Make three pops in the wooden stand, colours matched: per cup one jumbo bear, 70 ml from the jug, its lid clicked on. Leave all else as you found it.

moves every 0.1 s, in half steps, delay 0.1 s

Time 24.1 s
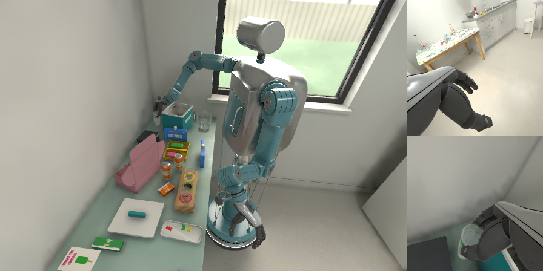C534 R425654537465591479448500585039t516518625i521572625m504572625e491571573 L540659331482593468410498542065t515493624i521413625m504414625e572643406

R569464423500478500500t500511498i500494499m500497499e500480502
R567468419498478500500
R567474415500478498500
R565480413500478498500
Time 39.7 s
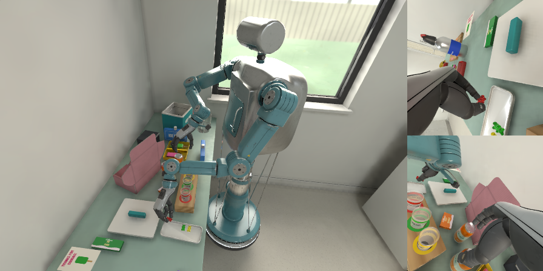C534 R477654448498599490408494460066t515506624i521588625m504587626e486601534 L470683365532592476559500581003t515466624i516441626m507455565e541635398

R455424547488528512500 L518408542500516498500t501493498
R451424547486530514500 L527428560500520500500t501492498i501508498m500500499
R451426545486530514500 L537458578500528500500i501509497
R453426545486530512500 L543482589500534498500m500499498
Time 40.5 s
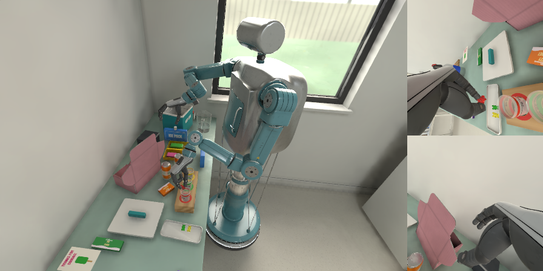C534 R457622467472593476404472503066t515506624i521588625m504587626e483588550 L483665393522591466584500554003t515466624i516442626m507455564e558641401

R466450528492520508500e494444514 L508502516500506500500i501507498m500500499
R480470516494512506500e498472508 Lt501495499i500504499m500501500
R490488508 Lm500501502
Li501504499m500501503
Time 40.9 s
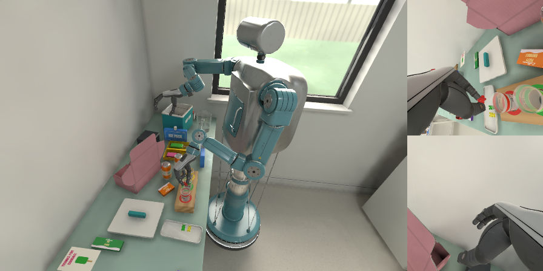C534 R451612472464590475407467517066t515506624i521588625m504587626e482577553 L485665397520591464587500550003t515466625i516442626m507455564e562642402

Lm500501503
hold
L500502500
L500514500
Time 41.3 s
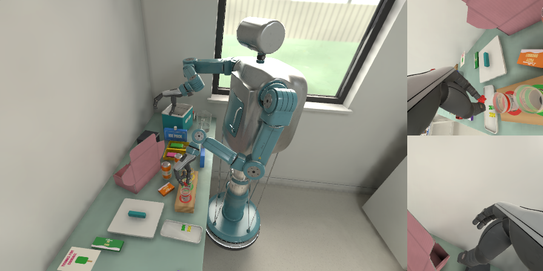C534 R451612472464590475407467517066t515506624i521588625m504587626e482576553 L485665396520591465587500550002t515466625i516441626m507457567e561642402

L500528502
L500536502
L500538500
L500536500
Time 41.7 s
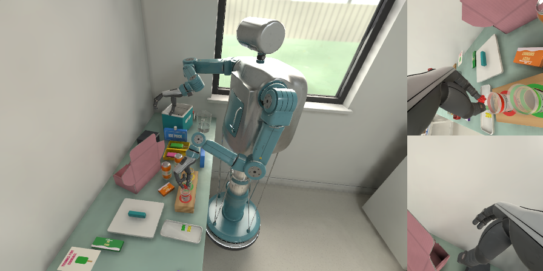C534 R451612472464590475407467517066t515506624i521588625m504587626e482576553 L484672397520591465587500550002t515466625i516441626m507457567e563642403

L500530500
L500518500
L500506500
hold
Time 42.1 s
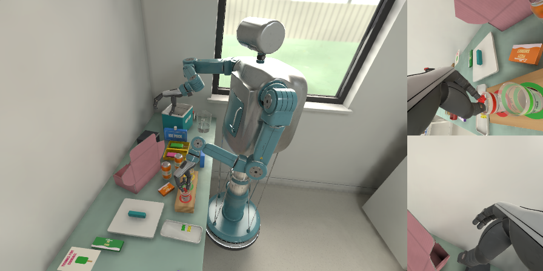C534 R451612472464590475407467517066t515506624i521588625m504587626e482576553 L484676397520591465587500550002t515466625i516441626m507457567e564642403

hold
Lt501498499i500503499
Lt500501500i500501500
Li500499500
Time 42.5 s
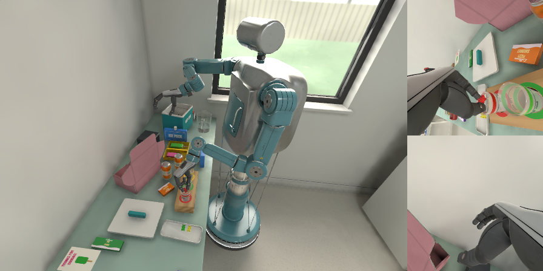C534 R451612472464590475407467517066t515506624i521588625m504587626e482576553 L485676397520591465587500550003t516467625i516441626m507457567e564642403

Lt500501500i500498500
Lt500502500i500497500
Lt500503500i500497500
Lt500507500i499492500m500500502
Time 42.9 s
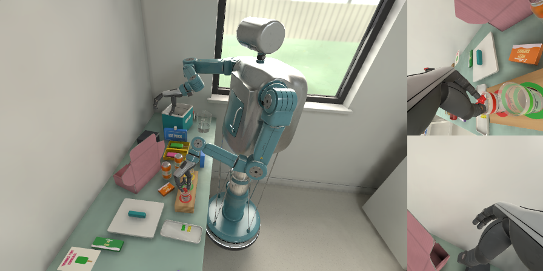C534 R451612472464590475407467517066t515506624i521588625m504587626e482576553 L485676397520591465587500550006t515469625i516439626m507456567e564642403

Lt500505500i499494499m500499503
Lm500499504
Lt500504500i499495500m499499503
hold
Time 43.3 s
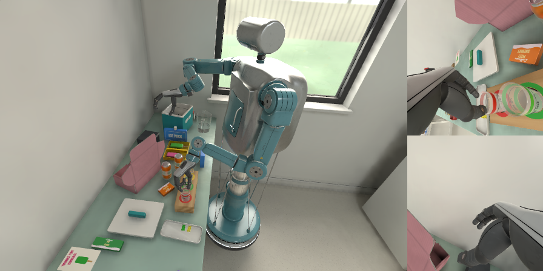C534 R451612472464590475407467517066t515506624i521588625m504587626e482576553 L484676397520591465587500550012t515472624i515434625m507456570e564642403

Lm500500502
Lt500501500i500501500
Lt500499500
L500492500m500501501
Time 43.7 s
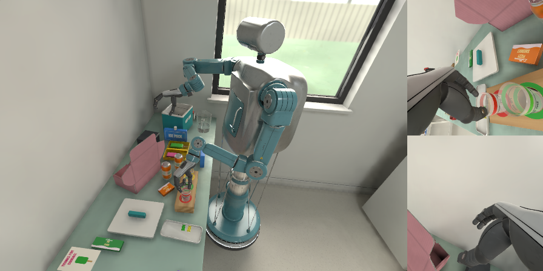C534 R451612472464590475407467517066t515506624i521588625m504587626e482576553 L484676397520591465587500550016t515475624i515432626m507456573e564642403

L500480500
L500472500m500501501
L500470500
L500478500
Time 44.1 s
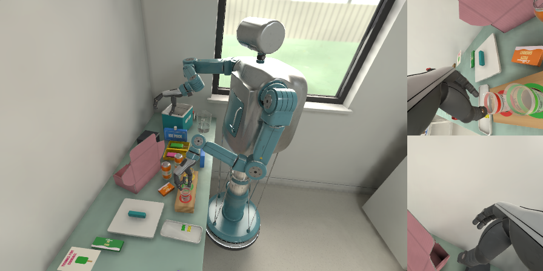C534 R451612472464590475407467517066t515506624i521588625m504587626e482576553 L485671397520591465587500550014t515474624i515432626m507457574e563642402

hold
hold
hold
L502494492504492504500t500495500i500506500
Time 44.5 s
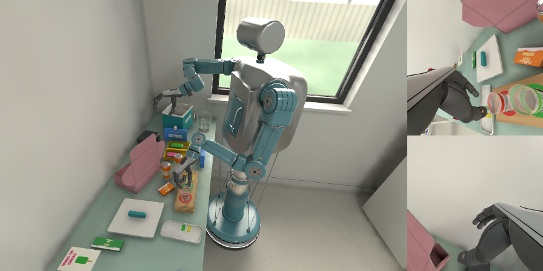C534 R451612472464590475407467517066t515506624i521588625m504587626e482576553 L484670397520591465587500550014t515474624i515432626m507457574e563642402

L506486484506484510500t500489500i501511500
L508482476508478516500t500496499i500504499
L510482470508474520500t500499500i500502500
L510484468510470522500t500497500i500503500
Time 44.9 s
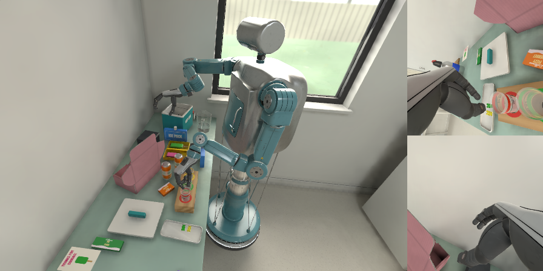C534 R451612472464590475407467517066t515506624i521588625m504587626e482576553 L485667393516594471580505560004t515467624i516440625m507457574e564642403

L512488470510470522500t500497500
L512492470510470522500t500496500
L512496470510470522500t500498499i501504499
L510498468510470522500t500494499i501507498m500500498
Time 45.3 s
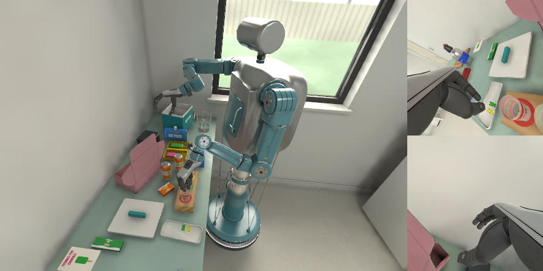C534 R451612472464590475407467517066t515506624i521588625m504587626e482576553 L488665386504598483561511578000t515464624i516444626m507457574e570643404

L512498468510470522500t500501500i500501500m500500501
L512500470510472522500t500497499i500503499m500500499
L512500470510472520500t500501501i500496501m500500501
L512502470510470520500e514500506
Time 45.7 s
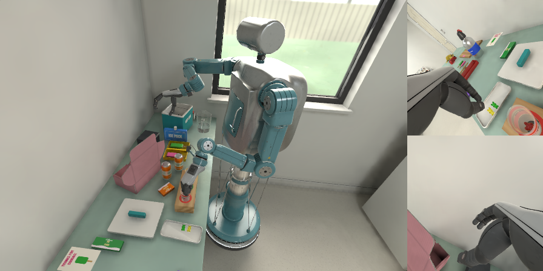C534 R451612472464590475407467517066t515506624i521588625m504587626e482576553 L489665380492599490542512590000t515462623i517447625m507457573e573643407

L512504470510470522500e516500494
L512508470510470522500e520498482
L512514470510470522500i499500500e520496478
L512524472510470522500e522496480
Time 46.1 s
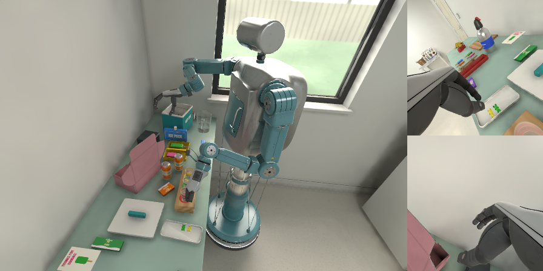C534 R451612472464590475407467517066t515506624i521588625m504587626e482576553 L491666375480598494522510597000t515463625i517443625m507457574e576643405

L512536472510470520500e524496478
L510558472510472520500e526496484
L510578472510472520500e526494488
L510576478508478518500e520496486
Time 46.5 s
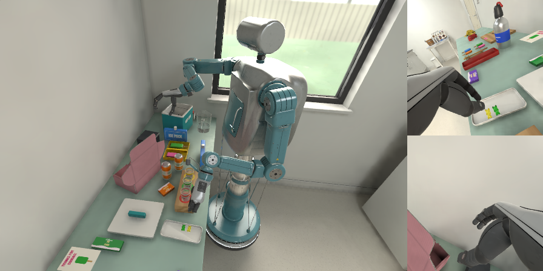C534 R451612472464590475407467517066t515506624i521588625m504587626e482576553 L493675369466594496500504600000t515463625i516444625m507457574e581642401

L508558484506484512500e512498490
L504532492502490506500
hold
L500500500500500502500
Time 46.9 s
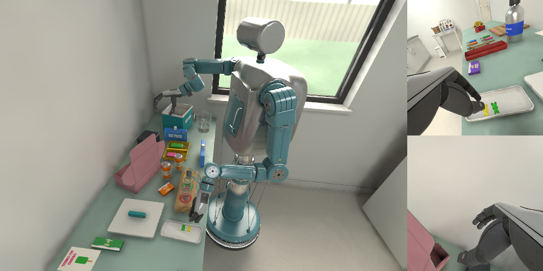C534 R451612472464590475407467517066t515506624i521588625m504587626e482576553 L494686366460591496489500599000t515463625i516444625m507457574e584642399

L500500500
hold
hold
L490512496500508498500
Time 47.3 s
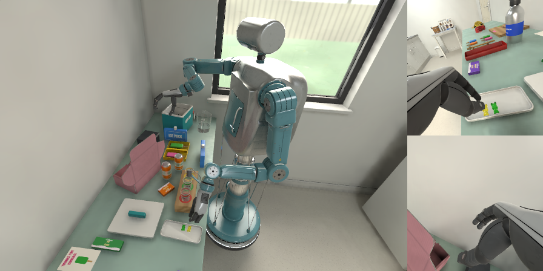C534 R451612472464590475407467517066t515506624i521588625m504587626e482576553 L494686366459591496490500599000t515463625i516444625m507457574e584642399

L480526492500516500500
L472538490500524500500
L470542488500528500500
L476538490500522500500
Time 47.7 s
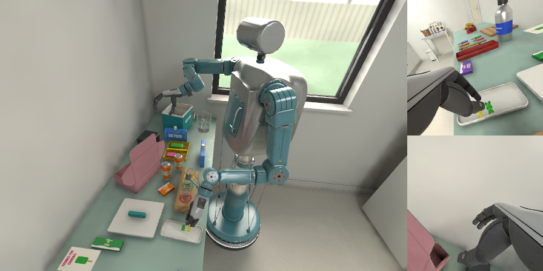C534 R451612472464590475407467517066t515506624i521588625m504587626e482576553 L489691365459591501502500600000t515463625i516444625m507457574e583641396

L486532494500514500500
L494524498
L498520500
L500512500
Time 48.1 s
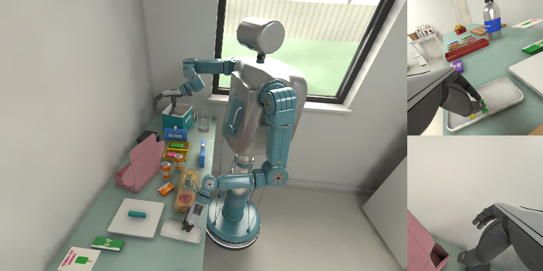C534 R451612472464590475407467517066t515506624i521588625m504587626e482576553 L486698364460591504511500599000t515463625i516444625m507457574e581640392

hold
hold
L494502500
L488502498
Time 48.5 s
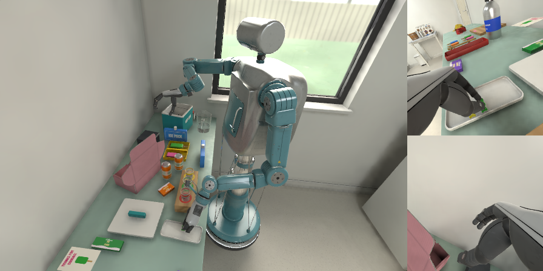C534 R451612472464590475407467517066t515506624i521588625m504587626e482576553 L486699364460591504511500599000t515463625i516444625m507457574e580640392

L484502496i500499500
L484502496
L486502496
L488498496
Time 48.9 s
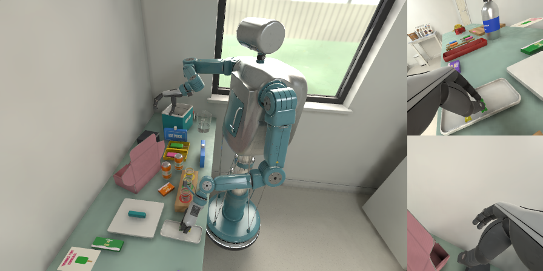C534 R451612472464590475407467517066t515506624i521588625m504587626e482576553 L483699363460591504511500599000t515463625i516444625m507457574e578641392

L494486498
L502472498
L522458500
L534452502
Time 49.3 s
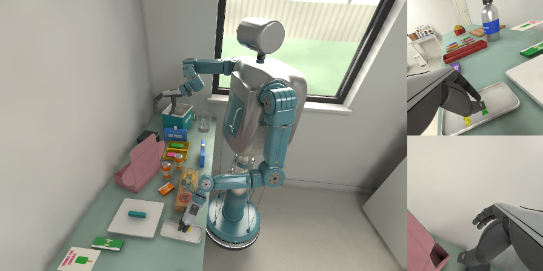C534 R451612472464590475407467517066t515506624i521588625m504587626e482576553 L483695363460591504511500599000t515463625i516443625m507457574e577641391

L534460502
L526472500
L514486500
hold
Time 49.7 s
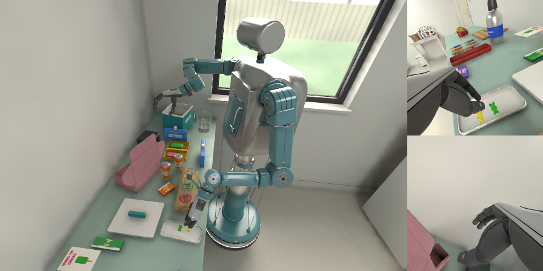C534 R451612472464590475407467517066t515506624i521588625m504587626e482576553 L489687363460591504511500599000t515463625i516443625m507457574e584639390

hold
hold
L498498500
L494494496498500504500
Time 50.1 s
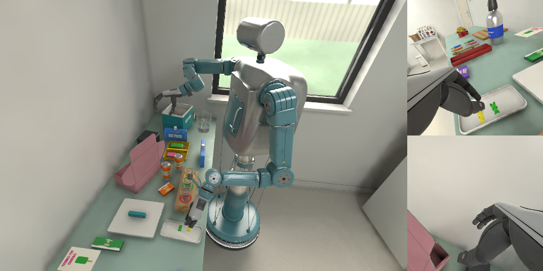C534 R451612472464590475407467517066t515506624i521588625m504587626e482576553 L490687363460591504511500599000t515463625i516443625m507457574e585639390

L484486488494502510500
L474476478490504516500
L462464468486504522500
L452450463482506526500
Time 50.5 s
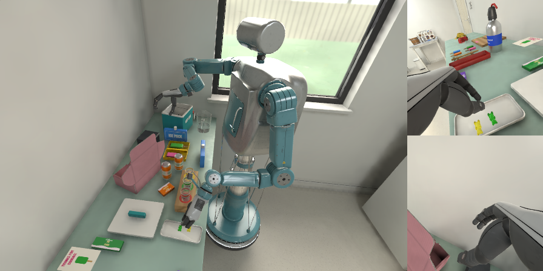C534 R451612472464590475407467517066t515506624i521588625m504587626e482576553 L485683360452588501513506599000t515463625i516443625m507457574e585639389

L444438461478510532500e486498492
L438426461476514536500e486498494
L436414465474518540500e484498490
L434402471470524542500e484498484
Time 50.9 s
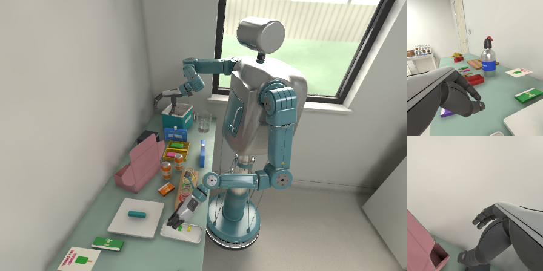C534 R451612472464590475407467517066t515506624i521588625m504587626e482576553 L472669351433574493517525595000t515463625i516443625m507457574e582638387

L436400481468530540500
L438396493466534538500
L444398507466540536500
L452408521466546530500
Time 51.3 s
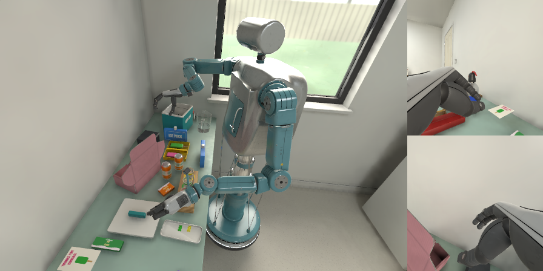C534 R451612472464590475407467517066t515506624i521588625m504587626e482576553 L458647349414550496526551582000t515463625i516443625m507457574e578637382

L460422530466550522500
L468440538466552514500
L479460544468554504500e476490482
L489480544470554494500e476490482
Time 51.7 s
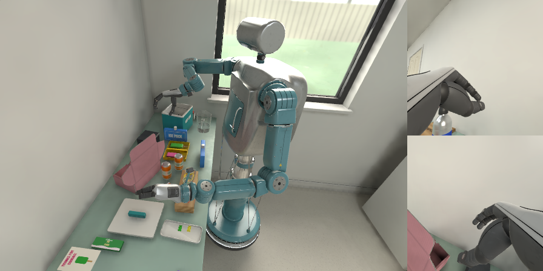C534 R451612472464590475407467517066t515506624i521588625m504587626e482576553 L450632356410539518542573554000t515463625i516443625m507457574e573636378

L498502540472552484500e476490480
L508520534474550476500e478488478
L520534522478546468500e480486478
L530544510480540460500e480486480
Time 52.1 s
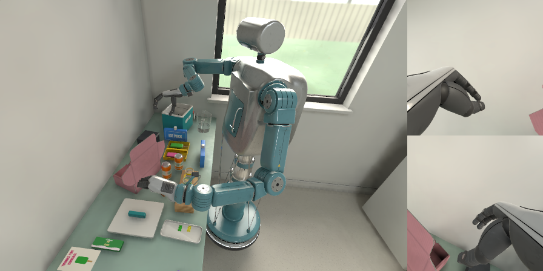C534 R451612472464590475407467517066t515506624i521588625m504587626e482576553 L451634364427556539566573519000t515463625i516443625m507457574e568634374

L538550498481534456500e482486480
L544550487485528452500e482486480
L550550481487522452500e484486482
L554544475489516452500e488486484
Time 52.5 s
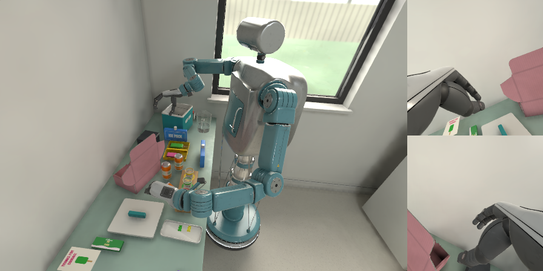C534 R451612472464590475407467517066t515506624i521588625m504587626e482576553 L461645363458579544587549495000t515463625i516443625m507457574e564631370

L556536473491512454500e488486484
L554530473495508456500e488488486
L550524475496504462500e490490488
L542518478496502468500e492492490
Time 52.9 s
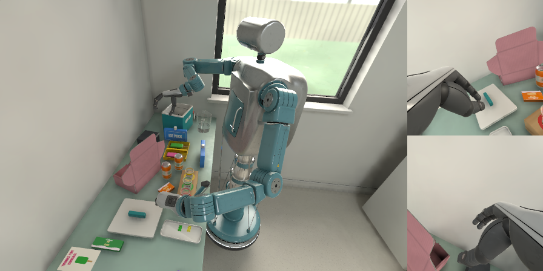C534 R451612472464590475407467517066t515506624i521588625m504587626e482576553 L475653357491590542598516486000t515463625i516443625m507457574e562628367

L536512482498502474500e492492492
L528508486500500480500e492494494
L518504490498500486500e496496496
L508502496
